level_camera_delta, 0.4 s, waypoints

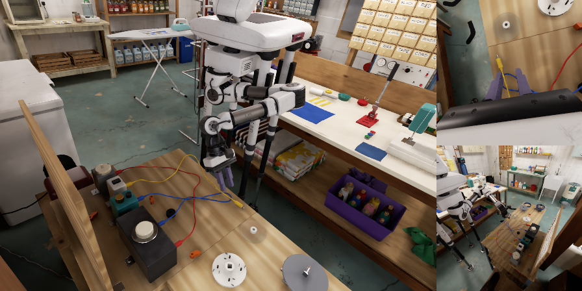R 84 623 640, 33 87 -37, -74 -1 -68, 28. Base. Camera 710, 5 58 82, 100 -9 0

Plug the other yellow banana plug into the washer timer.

R550563490500487500500 B500500500
